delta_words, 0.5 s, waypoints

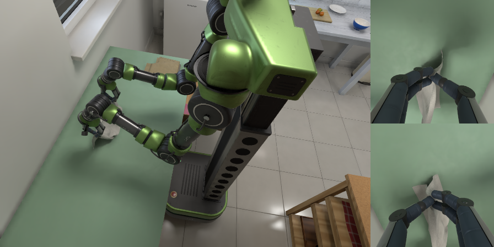R -312 934 794, 6 100 -1, 98 -6 -18, 0, tips 0 -5 142, 12 7 145, -12 6 144. L -347 934 569, 3 100 0, -99 3 11, 0, tips 0 5 142, 12 -6 144, -12 -7 145. Base. Camera 1190, 8 82 57, 100 -9 0

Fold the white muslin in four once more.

R right 37 up 41 near 5 cw 1 tipright 2t500513494i500488495m500489495 L right 38 up 42 near 5 ccw 1 tipright 1t500486493i500510496m500512495 B500500500
